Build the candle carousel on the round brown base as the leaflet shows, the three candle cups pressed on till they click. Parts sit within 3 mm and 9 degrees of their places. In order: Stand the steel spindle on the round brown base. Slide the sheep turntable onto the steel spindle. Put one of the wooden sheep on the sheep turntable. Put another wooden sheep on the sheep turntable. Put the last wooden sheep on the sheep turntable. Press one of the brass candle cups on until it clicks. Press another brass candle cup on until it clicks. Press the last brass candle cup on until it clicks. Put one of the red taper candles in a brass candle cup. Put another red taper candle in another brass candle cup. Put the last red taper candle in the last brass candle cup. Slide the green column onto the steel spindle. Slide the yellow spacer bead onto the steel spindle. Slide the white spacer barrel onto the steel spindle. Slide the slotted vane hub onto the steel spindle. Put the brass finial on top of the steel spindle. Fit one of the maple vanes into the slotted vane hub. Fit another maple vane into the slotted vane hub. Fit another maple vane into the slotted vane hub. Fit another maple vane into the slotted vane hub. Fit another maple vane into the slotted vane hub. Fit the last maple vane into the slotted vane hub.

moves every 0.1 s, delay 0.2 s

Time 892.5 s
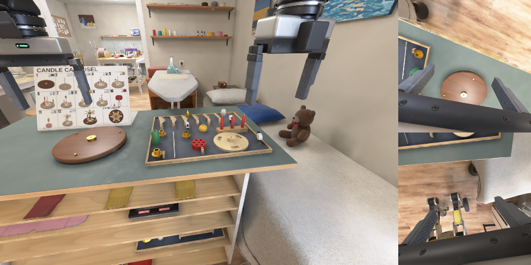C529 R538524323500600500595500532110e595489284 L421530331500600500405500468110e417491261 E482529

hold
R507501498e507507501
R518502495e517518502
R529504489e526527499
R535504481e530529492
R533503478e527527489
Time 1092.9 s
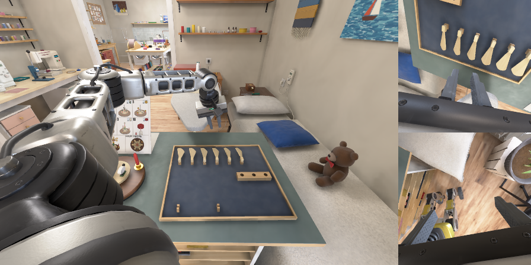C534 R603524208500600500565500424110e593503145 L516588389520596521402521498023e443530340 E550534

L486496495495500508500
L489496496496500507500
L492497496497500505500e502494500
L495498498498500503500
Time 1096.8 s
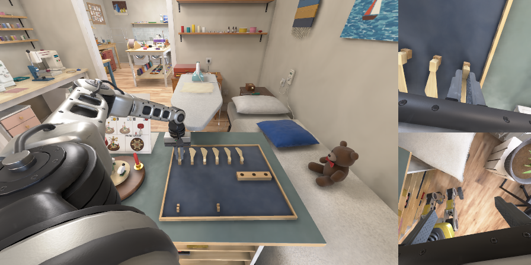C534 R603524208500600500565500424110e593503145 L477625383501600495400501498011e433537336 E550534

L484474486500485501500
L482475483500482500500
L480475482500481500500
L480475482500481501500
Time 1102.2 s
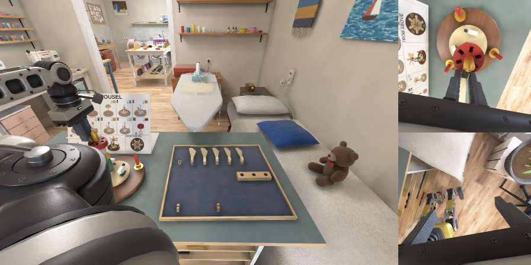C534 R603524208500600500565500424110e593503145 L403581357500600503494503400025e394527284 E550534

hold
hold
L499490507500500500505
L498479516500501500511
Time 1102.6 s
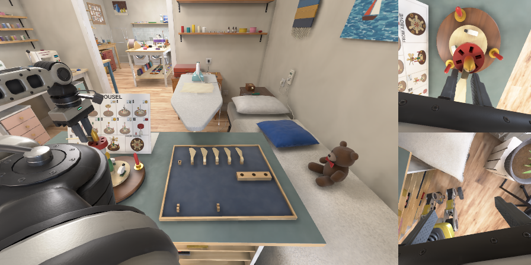C534 R603524208500600500565500424110e593503145 L403581357500600503494503400025e394527284 E550534

L505478527498504501500
L515484534497508501500
L531499528497512500500
L544513515499516500500
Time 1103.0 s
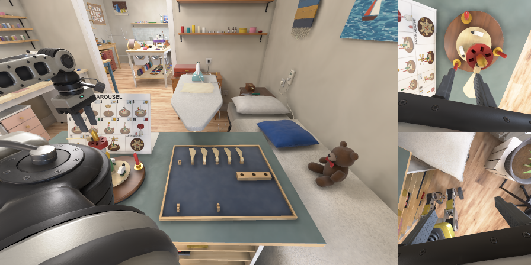C534 R603524208500600500565500424110e593503145 L404573366500600502490502401036e396525291 E550534

L550520507500518500500
L550522505500518499500
L550523506500518499500
L550522506500518499500
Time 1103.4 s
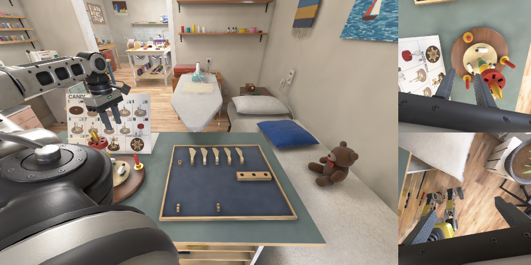C534 R603524208500600500565500424110e593503145 L423579372500600499467500406036e401526303 E550534

L550522505500518499500
L550522505500517499500
L550522505499517499500
L550522505499518499500
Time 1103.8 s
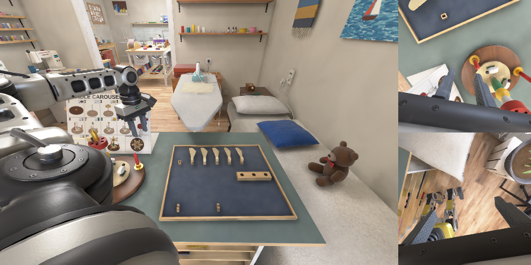C534 R603524208500600500565500424110e593503145 L447590375501600499440500420036e408529315 E550534

L549523505500518499500
L549522505500518499500
L550522505500517499500
L550522506500517500500
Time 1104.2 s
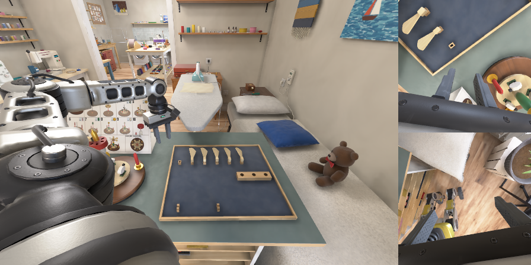C534 R603524208500600500565500424110e593503145 L468599378502600497421500438036e419534327 E550534

L550522506500518500500
L550522505500518499500e540513521
L550522505499518499500
L550521506500518499500
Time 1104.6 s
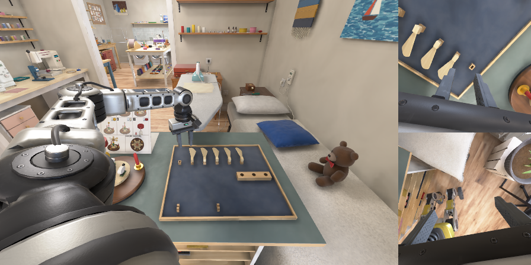C534 R603524208500600500565500424110e593503145 L490609380501600496408500461036e435541337 E550534

L549523505500517499500
L548522505500517499500
L541518504500515500500
L532514503500512500500
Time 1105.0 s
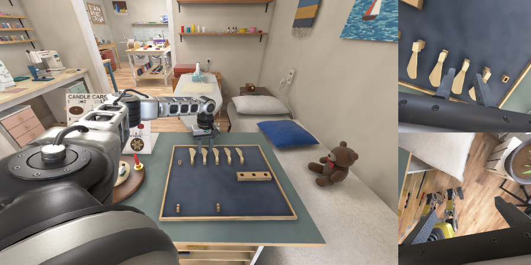C534 R603524208500600500565500424110e593503145 L511619383501600495401501487036e455548342 E550534

L518508502
hold
hold
L499500500
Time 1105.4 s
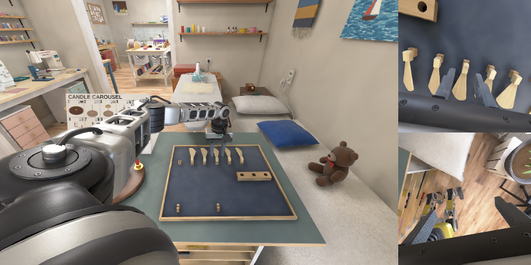C534 R603524208500600500565500424110e593503145 L520623384501600494400501497036e465551343 E550534

L500502500500500500488
L500507500500500499500
L500512500500500498500
L500513500
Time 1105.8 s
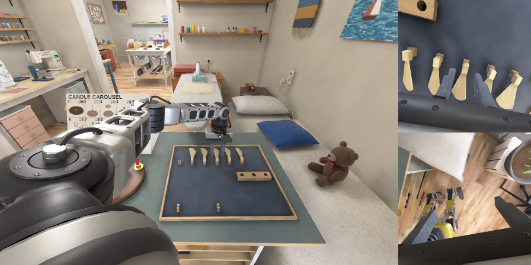C534 R603524208500600500565500424110e593503145 L520624384501600494400501497024e465551343 E550534

L500510500
L500505500
hold
L500500500
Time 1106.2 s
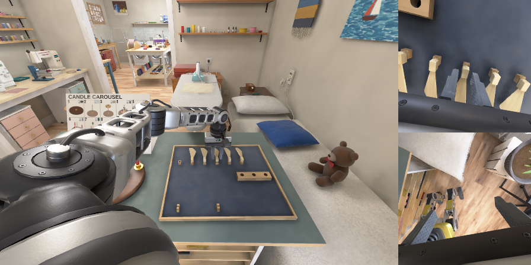C534 R603524208500600500565500424110e593503145 L520628384502600494400502497024e466553342 E550534

L500500500500500500476
hold
hold
hold
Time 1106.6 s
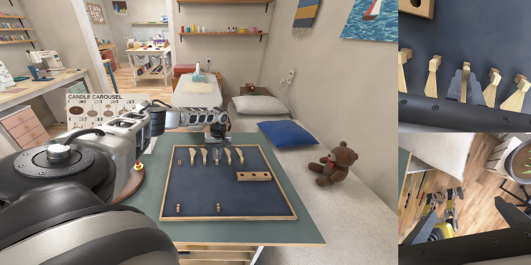C534 R603524208500600500565500424110e593503145 L520628384503600495400502497011e466553342 E550534

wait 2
L500491500
L498481500500501500500e494489503
L490473498500505500500e484484503
L479474494500510500500
L469475492500514500500
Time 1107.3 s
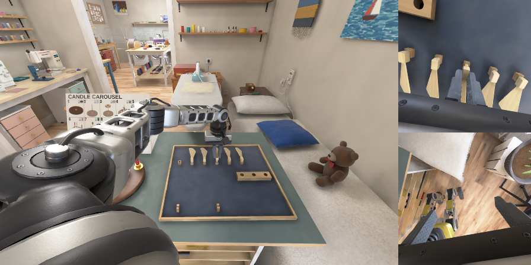C534 R603524208500600500565500424110e593503145 L519623384502600495400502499011e462549343 E550534

L463477491500516501500
L460477490500518501500
L460477489500519501500
L460477490500518501500
